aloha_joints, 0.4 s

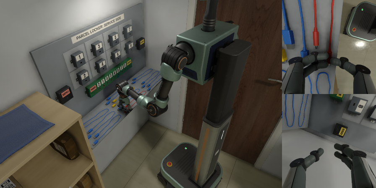R joints -22 20 129 3 -27 -8, 520 -266 1089, 97 9 -21, 15 40 90, 26, tips 0 -22 145, 12 21 147, -12 21 147. L joints 5 10 90 11 -94 12, 447 301 828, 0 0 -100, -98 -21 0, 3, tips 0 11 129, 12 -9 130, -12 -9 130. Torso joints 828. Base. Camera -457 916 1849, 59 -51 -62, -68 -73 -5
[0.087, 0.183, 1.565, 0.185, -1.647, 0.216, 0.03, 0.000, 0.011, 0.129, 0.012, -0.009, 0.130, -0.012, -0.009, 0.130, -0.390, 0.345, 2.247, 0.059, -0.476, -0.132, 0.21, 0.000, -0.022, 0.145, 0.012, 0.021, 0.147, -0.012, 0.021, 0.147, 0.828, 0.000, 0.000, 0.000]

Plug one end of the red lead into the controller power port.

[0.086, 0.235, 1.540, 0.237, -1.624, 0.210, 0.03, 0.000, 0.011, 0.129, 0.012, -0.010, 0.131, -0.012, -0.010, 0.131, -0.388, 0.342, 2.247, 0.062, -0.478, -0.136, 0.21, 0.000, -0.023, 0.145, 0.012, 0.021, 0.147, -0.012, 0.021, 0.147, 0.828, 0.000, 0.000, 0.000]
